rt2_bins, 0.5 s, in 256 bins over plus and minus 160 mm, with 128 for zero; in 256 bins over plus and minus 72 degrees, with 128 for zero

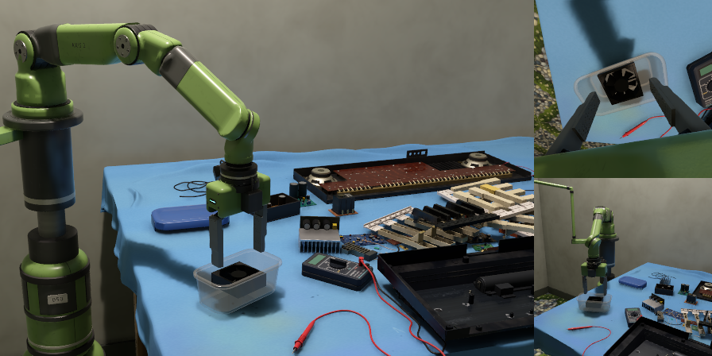R 564 -121 83, 0 2 -100, 36 93 2, 84. Camera 1101 -1090 593, -42 85 -32, 89 46 3

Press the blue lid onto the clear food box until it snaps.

0 75 186 140 144 137 73 0
